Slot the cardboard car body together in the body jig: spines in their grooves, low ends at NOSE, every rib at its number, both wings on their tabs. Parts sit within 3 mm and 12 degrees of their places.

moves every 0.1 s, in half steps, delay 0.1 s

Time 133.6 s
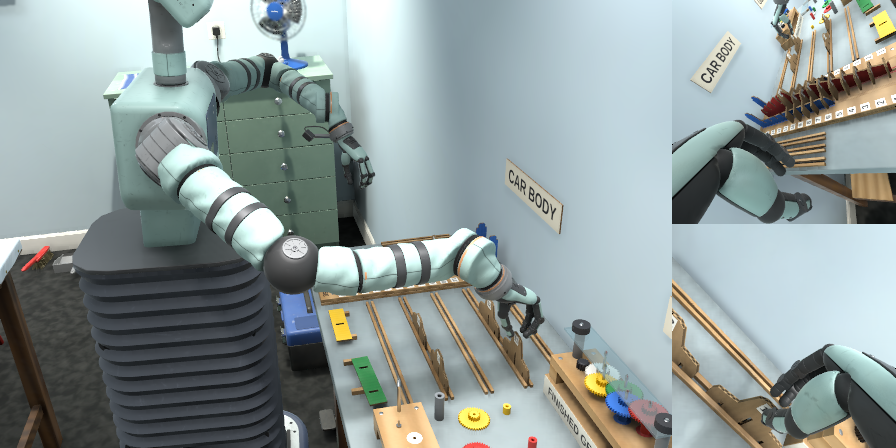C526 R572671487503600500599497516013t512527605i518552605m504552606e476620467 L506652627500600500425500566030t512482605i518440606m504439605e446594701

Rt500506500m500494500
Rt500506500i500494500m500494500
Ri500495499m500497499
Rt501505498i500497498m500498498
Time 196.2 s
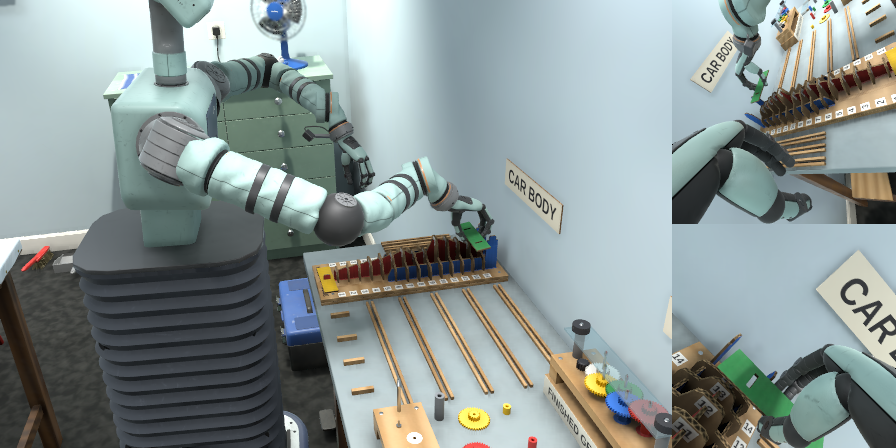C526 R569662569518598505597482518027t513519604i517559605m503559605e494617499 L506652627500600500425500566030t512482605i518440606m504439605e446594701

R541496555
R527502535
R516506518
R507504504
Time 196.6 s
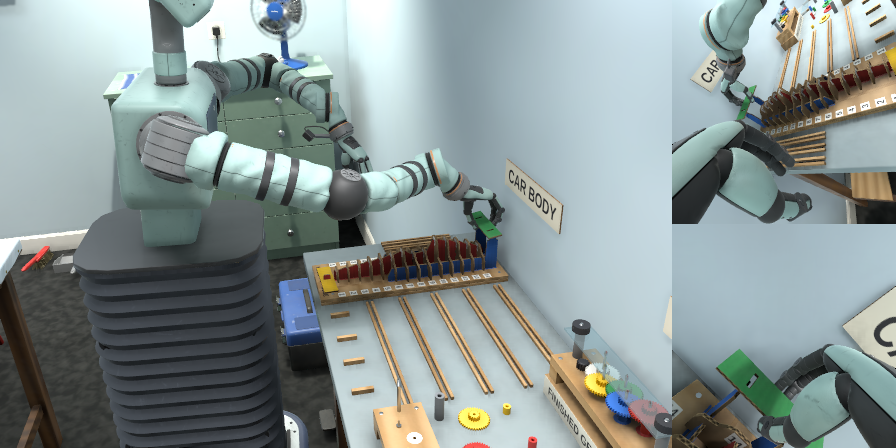C526 R577662580520598505596480518027t513519604i517559605m503559605e497613517 L506652627500600500425500566030t512482605i518440606m504439605e446594701

hold
R497498497
R497498497501502499500
hold
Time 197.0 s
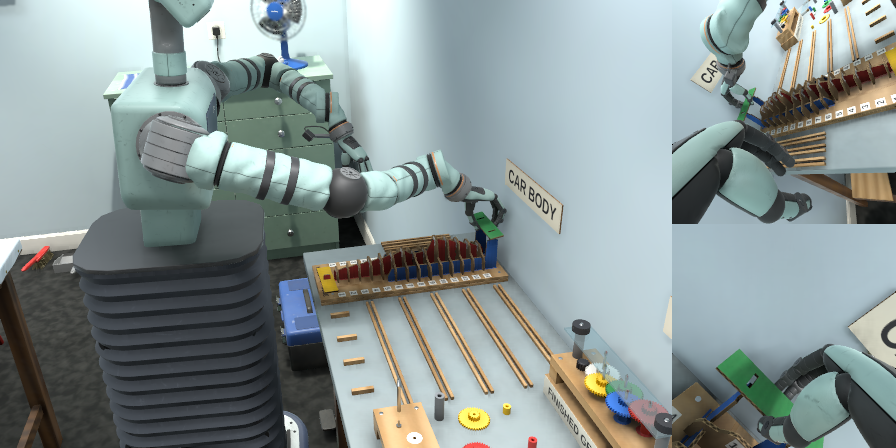C526 R578663581520598505596479517027t513519604i517559605m503559605e496613520 L506652627500600500425500566030t512482605i518440606m504439605e446594701

hold
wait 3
R497496494
hold
hold
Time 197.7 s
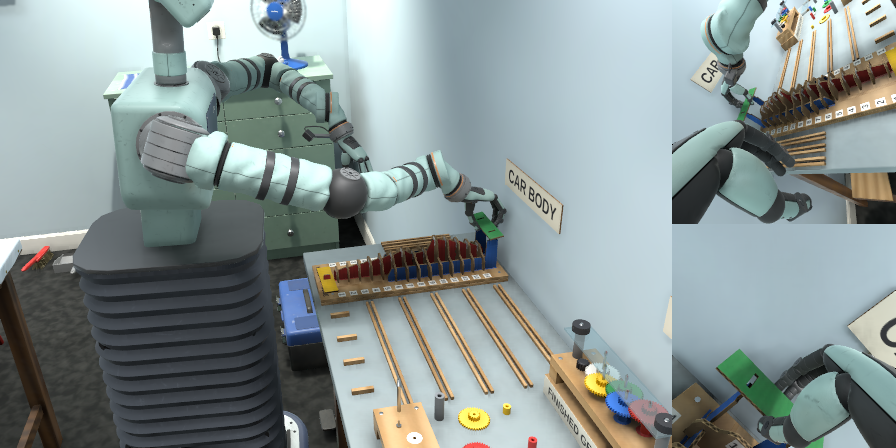C526 R578663580521598505596479517027t513519604i517559605m503559605e496613519 L506652627500600500425500566030t512482605i518440606m504439605e446594701

R499498493
R501502490
R500504492
R499502496
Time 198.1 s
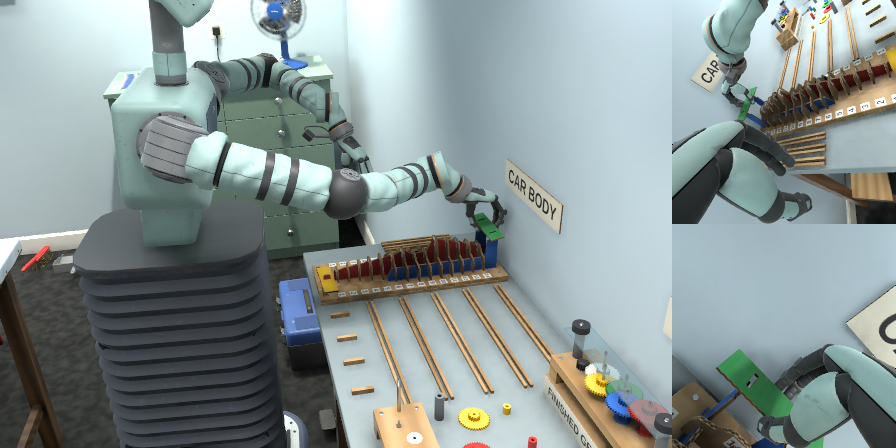C526 R578663580521598505596479517027t513519604i517559605m503559605e496614519 L506652627500600500425500566030t512482605i518440606m504439605e446594701

R497500497
hold
R497496500
R497498503
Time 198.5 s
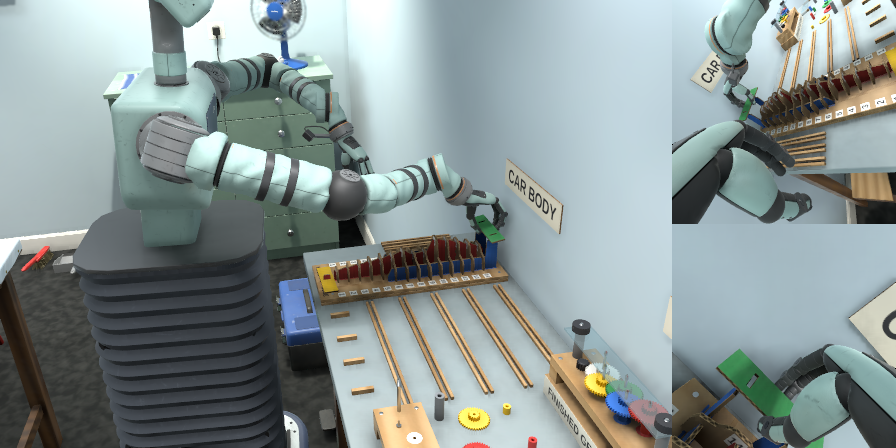C526 R578664579521598505596479517027t513519604i517559605m503559605e496614519 L506652627500600500425500566030t512482605i518440606m504439605e446594701

R497498503
R496498501
R496498504
hold
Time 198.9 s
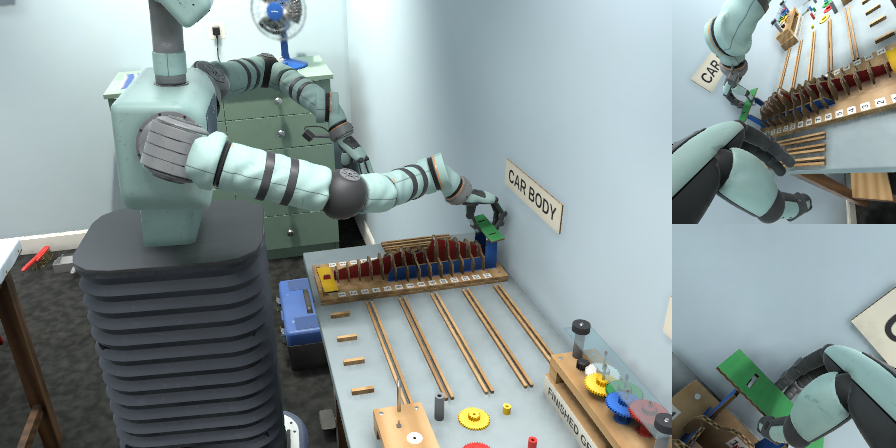C526 R578664580521598505596479517027t512519604i517559605m503559605e496614520 L506652627500600500425500566030t512482605i518440606m504439605e446594701

hold
hold
R497500494
R497502489t500505499i500496499m500498499
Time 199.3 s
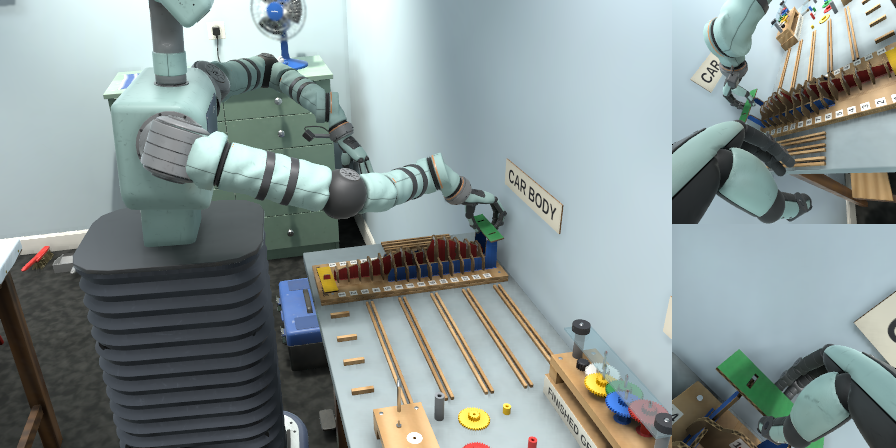C526 R578665581521598505596479517027t512519604i517559605m503559605e496614520 L506652627500600500425500566030t512482605i518440606m504439605e446594701

R496500490t500502500i500499500m500499500
Rt500499500i500501500m500501500
R494496497t500499500i500501500
R496494499t500498500i500502500m500502500
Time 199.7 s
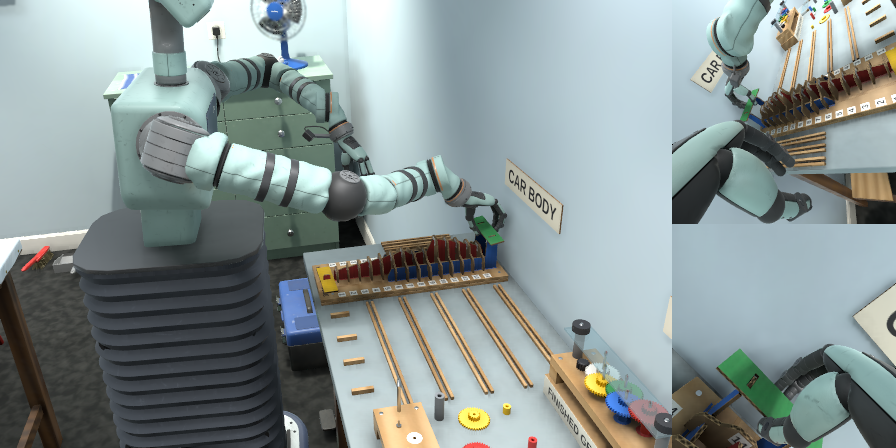C526 R578665580521598505596479517029t512518604i517560605m503560605e496615519 L506652627500600500425500566030t512482605i518440606m504439605e446594701

R496484499t500498500i500502500m500503500
R494476497499500504500t500497500i500503500
R491482494497500508500t500498500m500503500
R487492496497502511500
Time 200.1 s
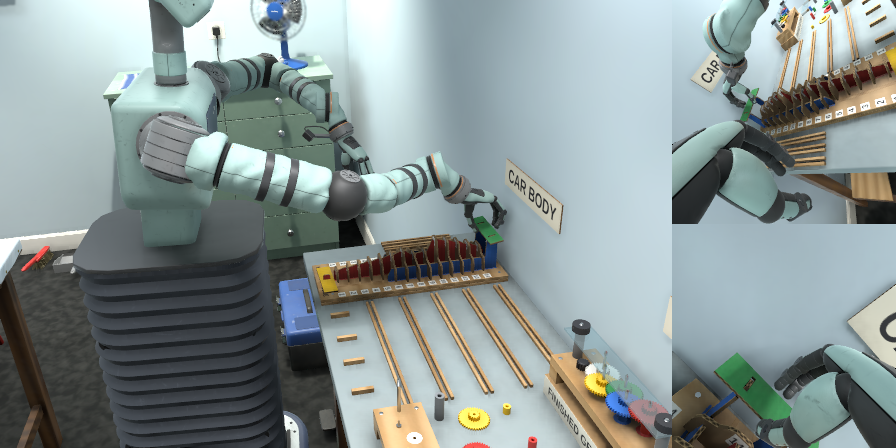C526 R577663580519598505597480517034t512516604i517562605m503563605e496614518 L506652627500600500425500566030t512482605i518440606m504439605e446594701

R489496497497502514500i500501500m500501500
R489496497497500514500
R487496496496500513500
R487496496496500513500
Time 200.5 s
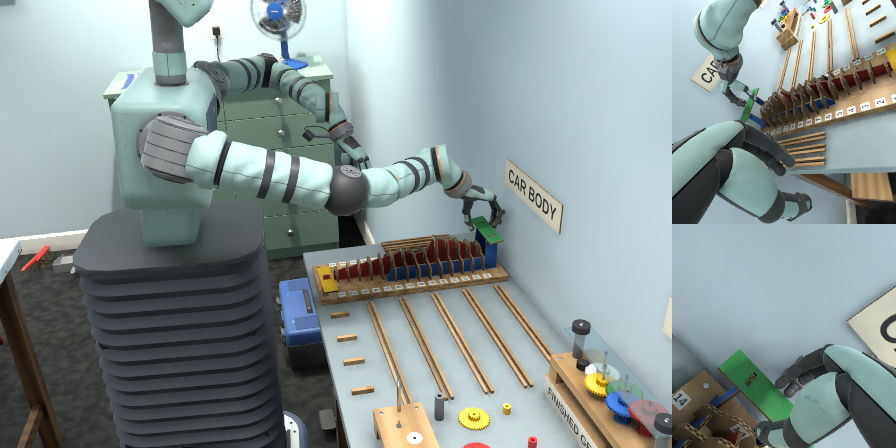C526 R575662579511599503598489516037t512515604i518564605m503564605e497612520 L506652627500600500425500566030t512482605i518440606m504439605e446594701

R489498497497500511500
R489502497499502510500
R493508496
R497512497
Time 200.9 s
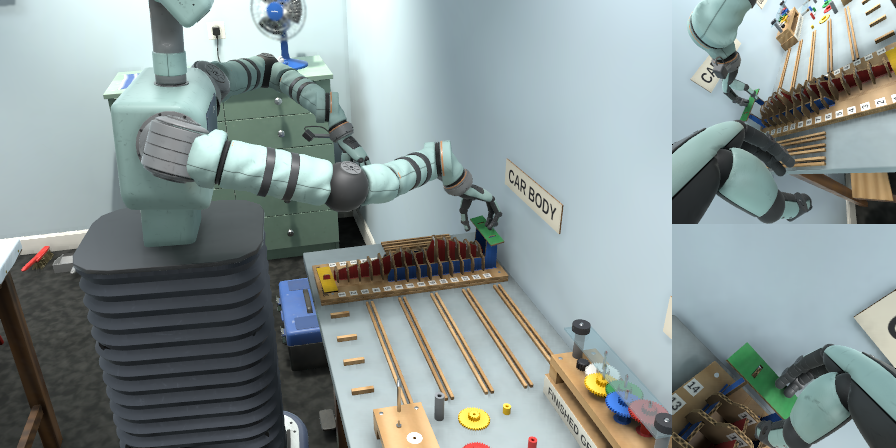C526 R573663579501600500599499516037t512515604i518564605m503564605e497611522 L506652627500600500425500566030t512482605i518440606m504439605e446594701

R499514496
R497518494
R499512496
hold
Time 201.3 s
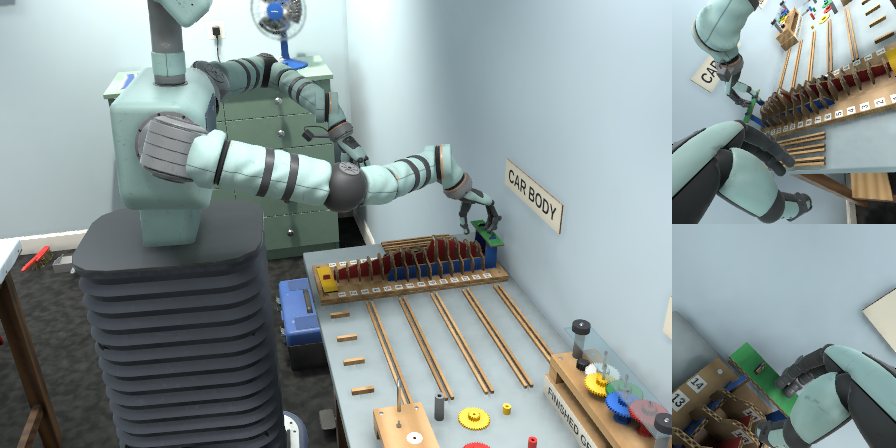C526 R573665579501600500599499516037t512515604i517564605m503564605e497612522 L506652627500600500425500566030t512482605i518440606m504439605e446594701

hold
R497508497
hold
R497508497
R496504496i501501501m501501501
R494482494
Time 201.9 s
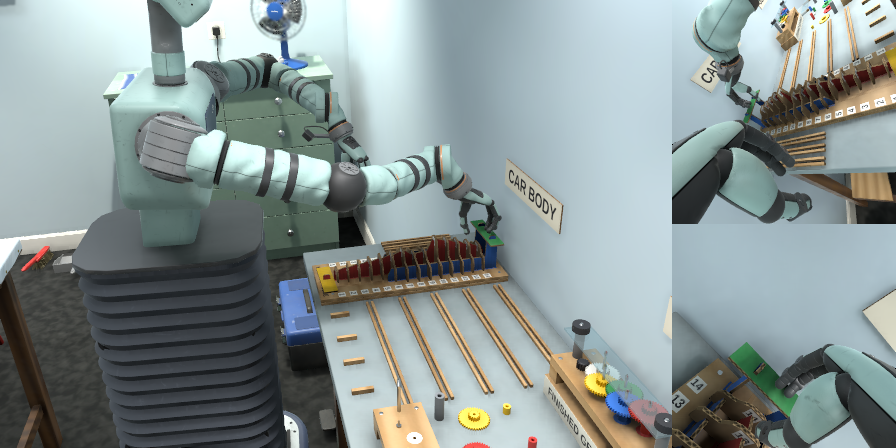C526 R573665579502600500599498516036t512515604i518564605m503564605e496612523 L506652627500600500425500566030t512482605i518440606m504439605e446595701

R489456489t501497500i501503500m500503500
R469438469t501493501i500506500m500506500e510482436
R445436445t500494500
R430444431t500496500
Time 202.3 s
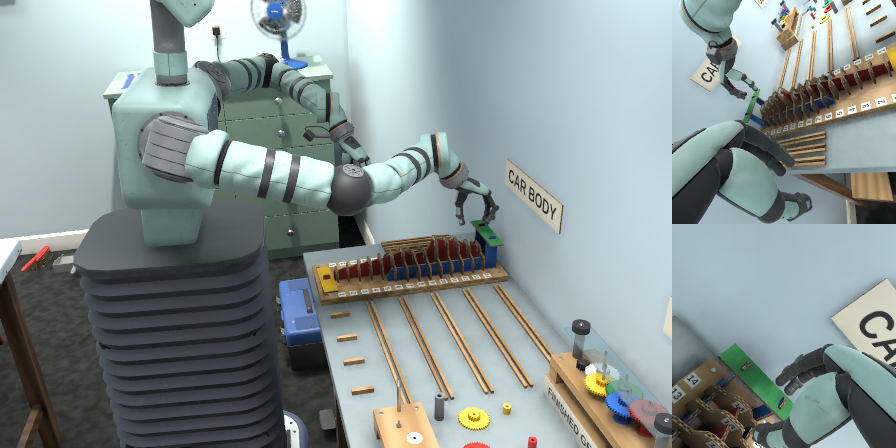C526 R570657576501600500599499515043t513512604i518567606m504567605e498610514 L506652627500600500425500566030t512482605i518440606m504439605e446594701

R430450428500500503500
R438458435
R446464446
R460472461
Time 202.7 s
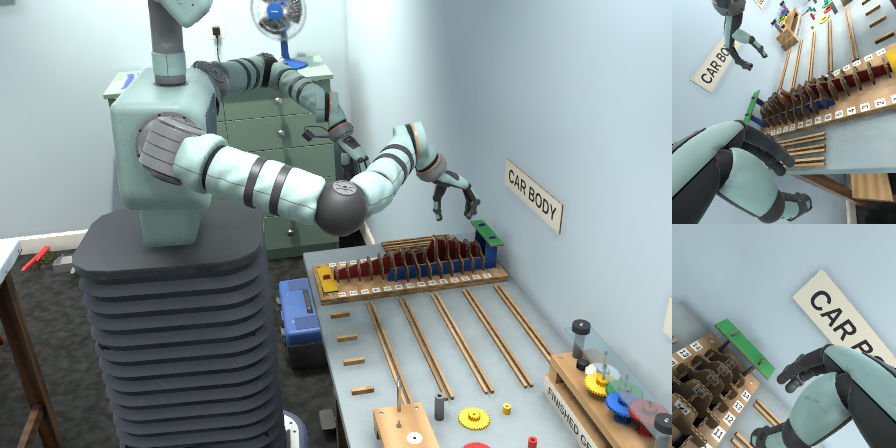C526 R554646560501600500599499516050t513509605i518571606m504570606e495608492 L506652627500600500425500566030t512482605i518440606m504439605e446594701

R473482473
R486490486499500501500
hold
hold
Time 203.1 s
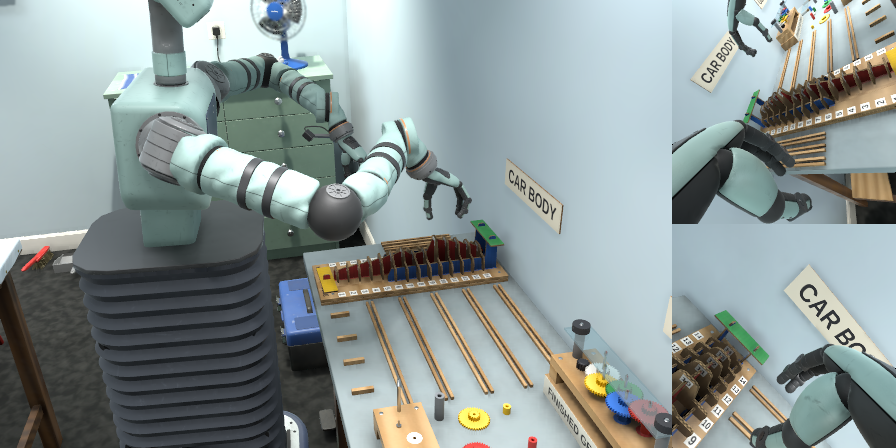C526 R550643555500600500599500516050t513508605i518571606m504570606e493607485 L506652627500600500425500566030t512482605i518440606m504439605e446594701

hold
hold
hold
hold
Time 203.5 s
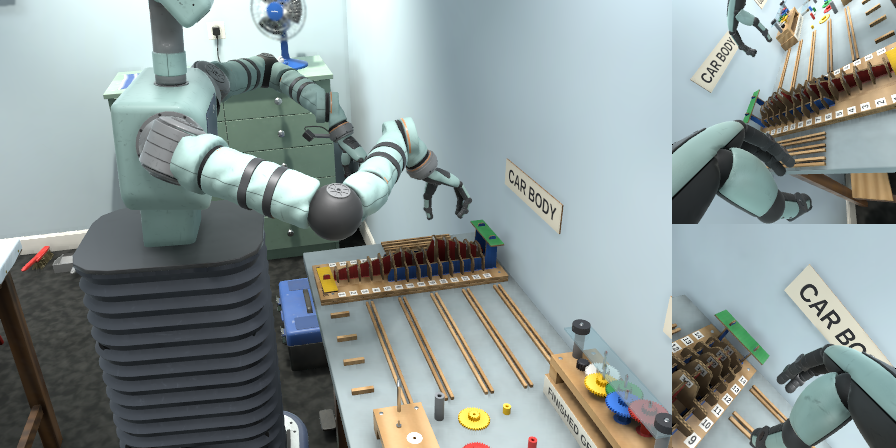C526 R550643555500600499599500516050t513508605i518571606m504570606e493607485 L506652627500600500425500566030t512482605i518440606m504439605e446594701

R497498500
hold
hold
hold
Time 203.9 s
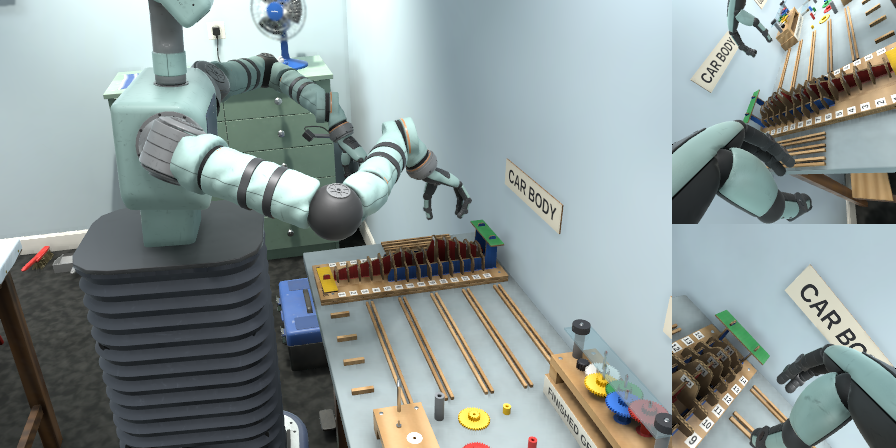C526 R550643555500600499599500516050t513508605i518571606m504570606e493607485 L506652627500600500425500566030t512482605i518440606m504439605e446594701

done
